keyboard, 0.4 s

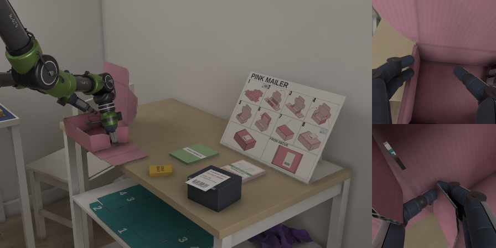R -272 664 1602, 4 92 39, -32 -36 88, 0, tips 0 -3 141, 12 10 146, -12 9 147. L -386 576 1724, 61 64 47, 62 -1 -78, 61, tips 0 40 145, 12 -38 146, -12 -38 147. Base. Camera 1481, 0 35 94, 100 0 0

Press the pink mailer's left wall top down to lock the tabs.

R> s1 L> f21 s1 x1
